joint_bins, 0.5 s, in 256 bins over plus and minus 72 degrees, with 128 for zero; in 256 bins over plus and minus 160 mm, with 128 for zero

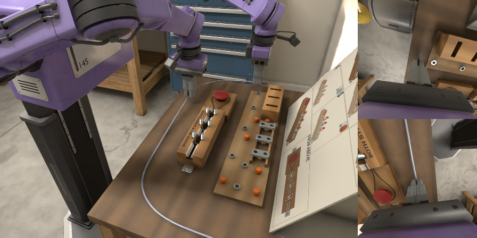R joints 113 -8 70 96 -46 -78 26, 337 132 36, 0 0 -100, -100 -1 0, 4. L joints 94 58 81 101 -58 -102 -102, 514 279 36, 0 0 -100, 8 -100 0, 4. Torso joints 706. Base. Camera 623 -520 472, -36 71 -60, 91 42 -5

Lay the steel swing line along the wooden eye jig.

137 165 127 158 128 124 122 0 140 118 124 136 138 125 180 0 128 128 128 128
